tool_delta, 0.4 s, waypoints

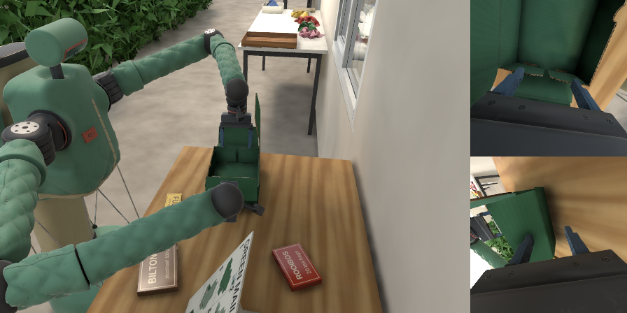R -14 673 811, 5 65 76, -4 76 -65, 62. L 2 665 1149, -1 98 -17, -100 0 7, 94. Base. Camera 753, 0 53 85, 100 0 0

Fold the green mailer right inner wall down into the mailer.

R498451543507500500500 L499500505500500500501 B500500500
